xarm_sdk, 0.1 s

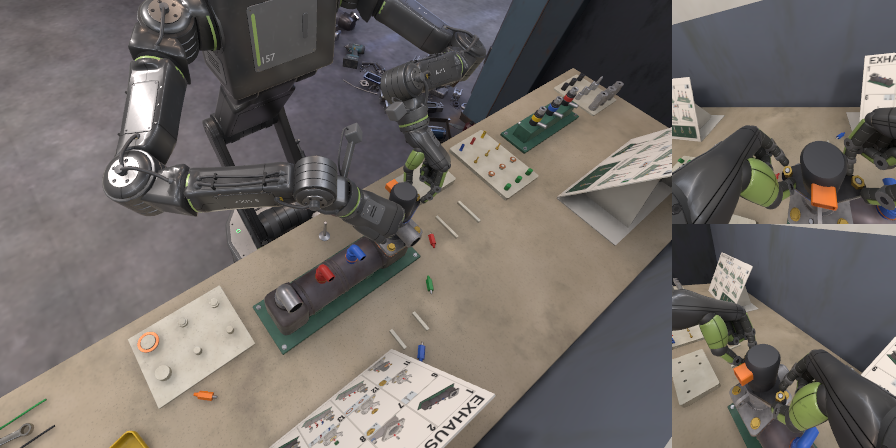R 525 -42 214, -23 38 -90, 86 51 -1, 9, tips 15 30 124, 16 63 125, 7 45 65, -10 42 59, -22 40 54. L 519 57 213, 22 -38 -90, -86 -50 0, 8, tips 14 -31 124, 16 -64 125, 7 -44 65, -10 -41 58, -22 -41 53. Base. Camera 769 -378 821, -40 35 -85, 58 81 6
right.set_servo_cartesian([525.0, -42.1, 213.8, -179.6, -26.3, 120.4])
right.set_gripper_position(76)
right.move_thumb(15.1, 30.3, 124.1)
right.move_index(15.6, 62.9, 125.1)
right.move_middle(6.7, 44.9, 65.2)
right.move_ring(-9.6, 41.7, 58.7)
right.move_little(-21.8, 40.3, 53.5)
left.set_servo_cartesian([519.4, 57.4, 213.0, -179.7, -26.1, -60.0])
left.set_gripper_position(73)
left.move_thumb(14.4, -30.9, 123.8)
left.move_index(15.6, -63.9, 125.1)
left.move_middle(6.9, -44.4, 65.2)
left.move_ring(-9.6, -41.4, 58.0)
left.move_little(-22.2, -41.2, 52.7)
base.move(0.0, 0.0, 0.0)

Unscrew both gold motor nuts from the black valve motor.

right.set_servo_cartesian([524.8, -42.2, 213.5, -179.6, -26.4, 116.3])
right.set_gripper_position(86)
right.move_thumb(15.3, 29.8, 124.0)
right.move_index(14.8, 64.5, 125.0)
right.move_middle(6.7, 43.9, 70.2)
right.move_ring(-9.6, 38.7, 62.7)
right.move_little(-20.8, 38.3, 56.5)
left.set_servo_cartesian([519.3, 57.4, 212.7, -179.7, -26.0, -63.4])
left.set_gripper_position(81)
left.move_thumb(14.5, -30.0, 123.9)
left.move_middle(5.9, -43.5, 72.2)
left.move_ring(-9.6, -40.7, 63.2)
left.move_little(-21.2, -39.1, 56.7)
